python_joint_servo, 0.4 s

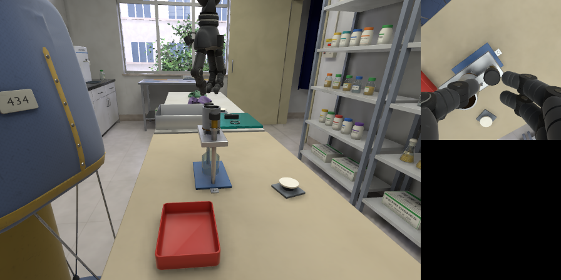R joints 132 -8 -94 105 -68 36 139, 458 316 279, 1 0 -100, 33 94 0, 30, tips 0 -28 175, 15 24 177, -15 24 177. Torso joints 557. Base. Camera 626 -398 368, -20 92 -34, 97 22 2
arm.servo_j([2.298, -0.144, -1.633, 1.828, -1.184, 0.634, 2.418])
arm.gripper.move(0.030)
arm.move_thumb(0.000, -0.028, 0.175)
arm.move_index(0.015, 0.024, 0.177)
arm.move_middle(-0.015, 0.024, 0.177)
torso.move(0.557)
base.move(0.000, 0.000, 0.000)

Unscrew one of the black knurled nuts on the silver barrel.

arm.servo_j([2.246, -0.156, -1.640, 1.835, -1.195, 0.584, 2.635])
arm.gripper.move(0.034)
arm.move_thumb(0.000, -0.029, 0.176)
arm.move_index(0.015, 0.027, 0.178)
arm.move_middle(-0.015, 0.027, 0.178)
